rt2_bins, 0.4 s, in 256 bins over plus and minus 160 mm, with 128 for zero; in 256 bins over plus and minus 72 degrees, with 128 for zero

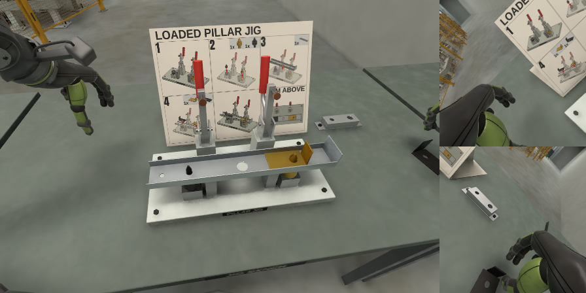R 593 -460 80, 3 -4 -100, 89 46 0, 25, tips 15 27 124, 24 67 125, 6 67 125, -10 41 65, -22 40 59. L 401 340 162, -1 0 -100, -99 -17 1, 77, tips 15 -1 124, 24 -93 125, 6 -93 126, -10 -40 66, -21 -39 60. Base. Head 11 47. Camera 100 15 446, 67 13 -73, 19 -98 0

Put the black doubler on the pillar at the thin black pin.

0 127 129 115 128 128 128 187 128 128 128 128 128 128 128 128 128 128 128 128 128 128 128 128 128 128 128 128 128 50 128 128 128 128 128 128 128 128 128 128 128 128 128 128 128 128 128 128 128 128
